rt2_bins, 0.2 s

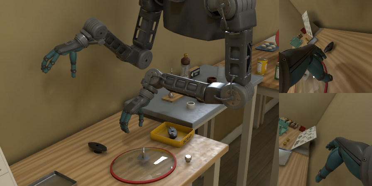R 522 -172 1144, 34 -1 -94, 94 0 34, 96, tips 15 -12 123, 21 106 124, 4 106 125, -13 107 122. L 264 -66 891, 0 -1 -100, -100 -5 0, 64, tips 15 -7 124, 21 -86 125, 4 -86 125, -13 -87 122. Base. Camera 995 1214 1622, -48 -80 -37, -86 52 0

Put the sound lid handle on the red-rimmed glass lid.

0 128 128 128 128 128 128 0 128 128 128 128 128 128 128 128 128 128 128 128 162 121 126 128 129 153 83 128 128 128 128 128 128 128 128 128 128 128 128 128 128 128
